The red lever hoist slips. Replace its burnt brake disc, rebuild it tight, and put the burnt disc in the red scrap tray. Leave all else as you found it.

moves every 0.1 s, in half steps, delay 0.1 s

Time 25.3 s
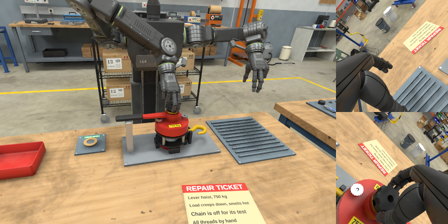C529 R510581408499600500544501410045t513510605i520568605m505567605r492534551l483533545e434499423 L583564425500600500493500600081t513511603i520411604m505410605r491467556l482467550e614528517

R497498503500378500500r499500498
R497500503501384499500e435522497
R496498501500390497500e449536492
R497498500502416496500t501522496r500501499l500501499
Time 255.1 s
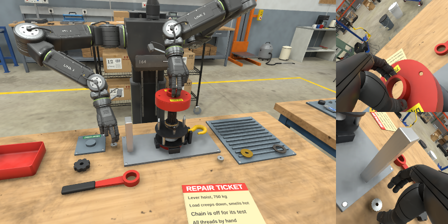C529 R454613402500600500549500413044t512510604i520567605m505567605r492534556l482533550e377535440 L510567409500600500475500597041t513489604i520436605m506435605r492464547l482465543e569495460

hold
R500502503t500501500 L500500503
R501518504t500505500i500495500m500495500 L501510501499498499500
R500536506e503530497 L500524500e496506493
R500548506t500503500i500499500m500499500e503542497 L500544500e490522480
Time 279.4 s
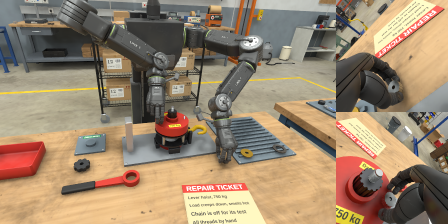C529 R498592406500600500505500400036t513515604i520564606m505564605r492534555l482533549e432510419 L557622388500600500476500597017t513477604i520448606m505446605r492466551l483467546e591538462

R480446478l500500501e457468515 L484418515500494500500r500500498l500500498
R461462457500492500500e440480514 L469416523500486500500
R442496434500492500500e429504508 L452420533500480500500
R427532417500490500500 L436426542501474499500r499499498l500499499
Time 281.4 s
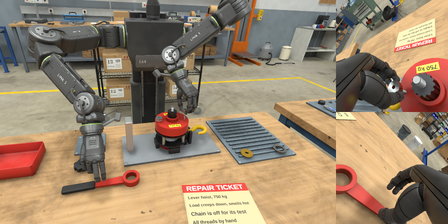C529 R457612356500600500527500404036t513515604i520564606m505564605r492534555l482533550e399534423 L522587411500600500430501571017t513477604i521448606m505446605r492464547l482465543e563501453

hold
R503496503
R504496504
hold
hold
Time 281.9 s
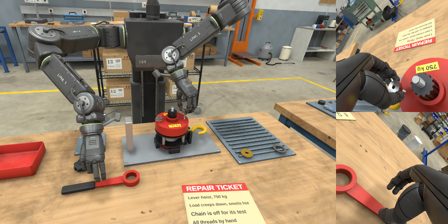C529 R457612356500600500527500404036t513515604i520564606m505564605r492534555l482533550e399534423 L521587411500600500430501571017t513477604i521448606m505446605r492464547l482465543e563501453

hold
R501520504500502500500 L501508501501500501500
R501542504500504500500 L503516500
R501558504 L503522500
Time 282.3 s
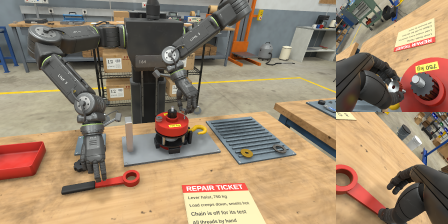C529 R457614356500600500526500404036t513515604i520564606m505564605r492534555l482533550e400535422 L521588411500600500430500571017t513477604i521448606m505446605r492464547l482465543e563502453

R500558503 L503520500
R500546503 L503520503
R500532503500500500500 L503516503500504500500
L501512504500528500500
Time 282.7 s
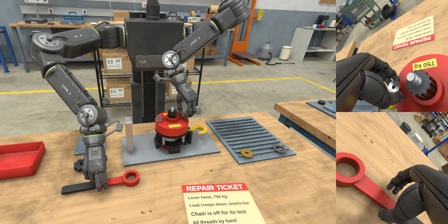C529 R457623356500600500525500403036t513515604i520564606m505564605r492534555l482533550e401540422 L522592411500600500430500572017t513477604i521448606m505446605r492464547l482465543e563504452

R501506504 L501506501500554500500e530496516
L501502504500578500500
L500498503500584500500
L500498503500564500500e554508524
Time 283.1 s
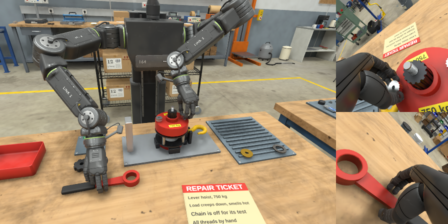C529 R457624357500600500525500403036t513515604i520564606m505564605r492534555l482533550e402541422 L522593411500600501460500592017t514477604i520448606m505446605r492464547l482465543e569503455

hold
L501500501499514501500
hold
hold
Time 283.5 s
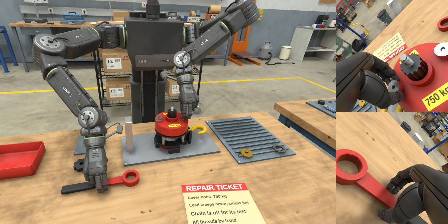C529 R457624357500600500525500403036t513515604i520564606m505564605r492534555l482533550e402541422 L522593411500600500476500597017t514477604i520448606m505446605r492464547l482465543e574505457

hold
Lt500489497i499506498m500504498
Lt499500500i500501500m500501500
Lt500501500i500499500m500499500
Lt500501500i500498500m500498500
Lt500501500i500498500m500497500
Lt500502500i500497500m500497500
Lt500507499i500491499m500493500r500501503l500501503
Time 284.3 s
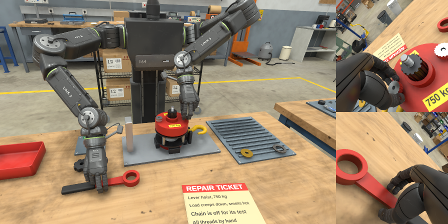C529 R457624356500600500525500403036t513515604i520564606m505564605r492534555l482533550e402541422 L522593411500600500475500597023t513480605i521445606m505444605r492464547l482465543e574505457

Lt500505499m500495500
Lt500503500i499494500r500502506l500501505
L501498504t499500500m501499500
L493498493r500500503
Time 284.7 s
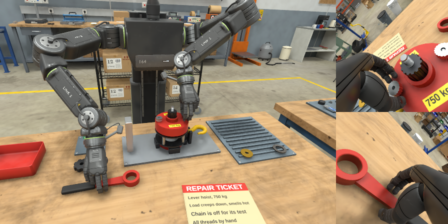C529 R457624356500600500525500403036t513515604i520564606m505564605r492534555l482533550e402541422 L522593411500600500475500597035t513485604i520437605m505438605r492466552l481466547e574505457

L480498472r500500502l500500501
L485500465r500500502l500500501
L508500476e514522498
L537500496l501500501e543524515
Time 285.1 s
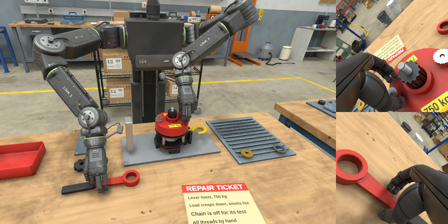C529 R457624356500600500525500403036t513515604i520564606m505564605r492534555l482533550e402541422 L520593407500600500476500597037t513487604i520437606m506438605r492466555l481466549e572506455

L557498513t500497500m500499500r500500501l501501501e562526530
L554500535t496494500e565528533
R504498502 L537500561e555524531
L504500567t491488500
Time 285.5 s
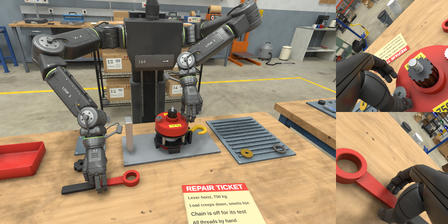C529 R457624357500600500525500403036t513515604i520564606m505564605r492534555l482533550e402541422 L526592410500600500475500597039t515488605i520437606m506437605r492466556l482467550e582510460

L468500548t498497500
L444498519t500501500
L434498493i500501500
L443500470i501507499
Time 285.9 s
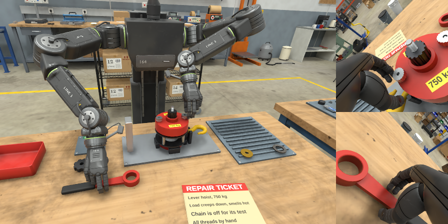C529 R458624356500600500525500403036t513515604i520564606m505564605r492534555l482533550e402541421 L522593415500600500475500597039t512483605i519429606m505434605r492466556l482467550e579511457

L470500446i501511499e467506476
L504498442i501504499m501507499
L536498459i501500500m500503500
L554498486m500501500
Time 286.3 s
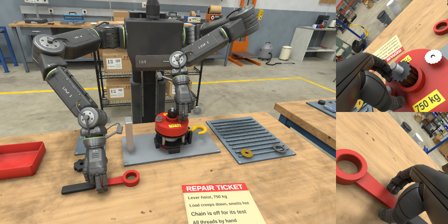C529 R457624356500600500525500403036t513515604i520564606m505564605r492534555l482533550e402541422 L518593408500600500475500597033t512484605i520439605m506437605r492466556l482467550e576512455

L560500510
L552500534
L535500563t491493499e537492531
L505500565t491489499
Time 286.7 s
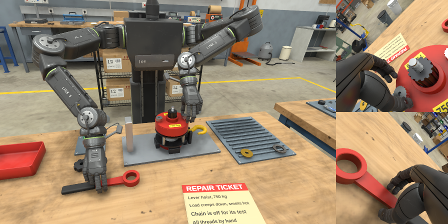C529 R457624356500600500525500403036t513515604i520564606m505564605r492534555l482533550e402541421 L526593410500600500475500597038t515488605i520438605m506438605r492466556l482467550e583512460

L468498548t498497499
L444498519t500499500
L432498494t502501500
L442500469i501507500e447506462
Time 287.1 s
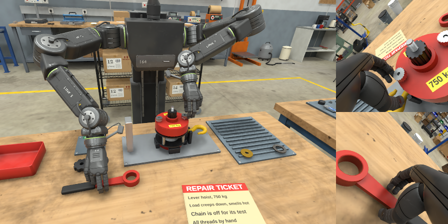C529 R458624356500600500525500403036t513515604i520564606m505564605r492534555l482533550e402541421 L523593416500600500475500597037t512483604i519429606m505438605r492466556l482467550e579512457

L467498446i500511500e464504476
L501498442m501507499
L535498458i500501500
L554500486i500498500
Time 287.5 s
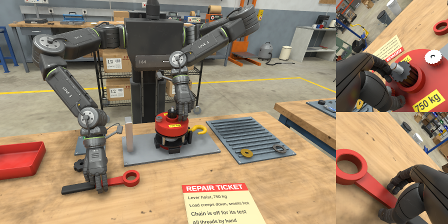C529 R457624356500600500525500403036t513515604i520564606m505564605r492534555l482533550e402541422 L519592407500600501475500597032t513483604i520439606m505438605r492466556l482467550e576512455

L562500509m500499500
L554500535t494498500m500499500
L535500563t489495500e535494530
L505500565t490491500e512492513
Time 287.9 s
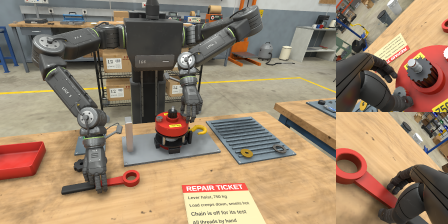C529 R457624356500600500525500403036t513515604i520564606m505564605r492534555l482533550e402541422 L527593411500600500475500597037t514487605i520437606m505437605r492466556l482467550e583512460

L469500547t497497500e481492488
L444498519t500499500
L432498494
L443500470i501506499
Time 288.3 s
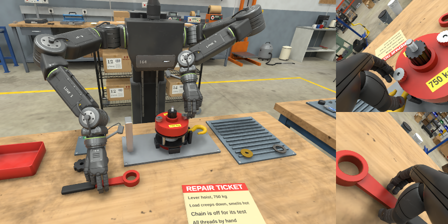C529 R458624356500600500525500403036t513515604i520564606m505564605r492534555l482533550e402541421 L523593416500600500475500597038t511483604i518429606m505437605r492466556l482467550e579511457

L467500446i501511499
L504498442i501505499m501508499e490504492
L535498458t501501500i501501500m500503500e517502509
L554498486i500499500m500501500
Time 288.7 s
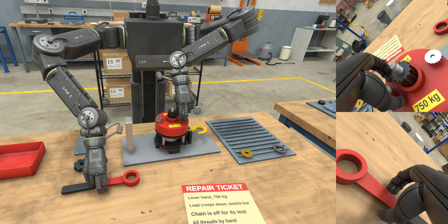C529 R457624356500600500525500403036t513515604i520564606m505564605r492534555l482533550e402541422 L518593408500600501475500597032t512483604i520439605m505438605r492466556l482467550e576512455

L560500510
L554500535t494497499
L535500563t491494499
L505500565t491490499e512494513
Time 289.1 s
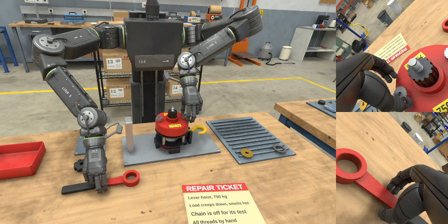C529 R457624356500600500525500403036t513515604i520564606m505564605r492534555l482533550e402541422 L526593410500600500475500597038t515488605i520438605m505438605r492466556l482467550e583512460

L468498548t498497500
L443498517
L432498494t501501500
L450500481t501501500i501506500
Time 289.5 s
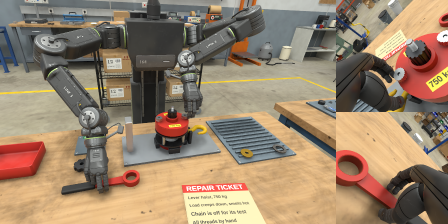C529 R458624356500600500525500403036t513515604i520564606m505564605r492534555l482533550e402541421 L523593416500600500475500597037t511483604i518429605m505438605r492466556l482467550e579512457

L488498478i501511500
L518498481m501508499
L526498487i501501500m500507499
hold
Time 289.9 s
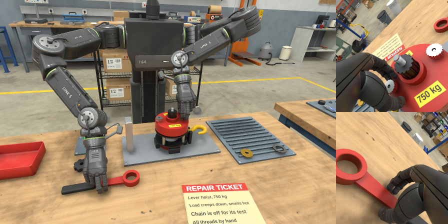C529 R457624357500600500525500403036t513515604i520564606m505564605r492534555l482533550e402541422 L521592412500600500475500597033t512484604i520439605m505438605r492466556l482467550e579513457

Li500498500m500499500
hold
hold
L487498482e477498486
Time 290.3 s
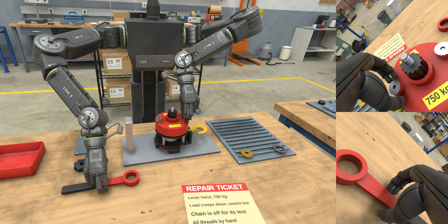C529 R457624356500600500525500403036t513515604i520564606m505564605r492534555l482533550e402541422 L522593411500600500475500597034t512484604i520438605m505438605r492466556l482467550e580513457

L479498465
L493498466
L522500483
L547500504t500498500
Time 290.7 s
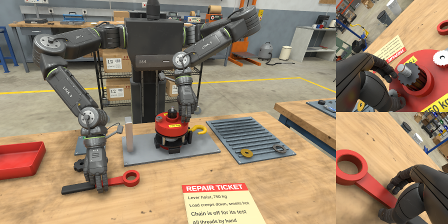C529 R457624356500600500525500403036t513515604i520564606m505564605r492534555l482533550e402541422 L520593407500600501475499597038t514488604i520437605m505437605r492466556l482467550e577513455

L558500523
L544500549t493492500e540496532
L522500569t491489500e524490524
L484500560e494492500
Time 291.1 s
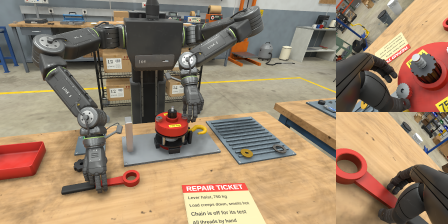C529 R457624356500600500525500403036t513515604i520564606m505564605r492534555l482533550e402541421 L527593411500600500475500597035t513485605i520437605m505437605r492466556l482467550e584512460

L455498533t500499500
L436498504t501502500
L433498483
L455498457i501510500
